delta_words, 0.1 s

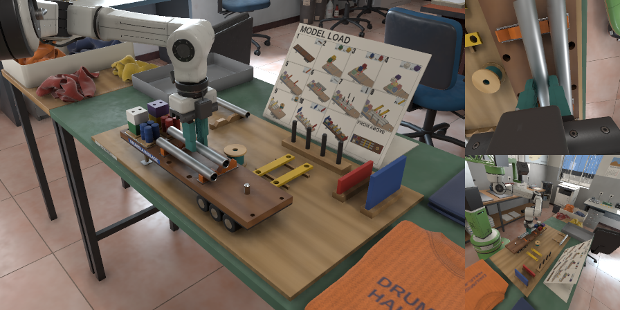R -90 483 865, 0 100 0, -76 0 -65, 21. Base. Camera 606, -1 51 86, 100 2 0

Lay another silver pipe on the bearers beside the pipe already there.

R right 1 down 3 tipaway 0 close 21 B500500500
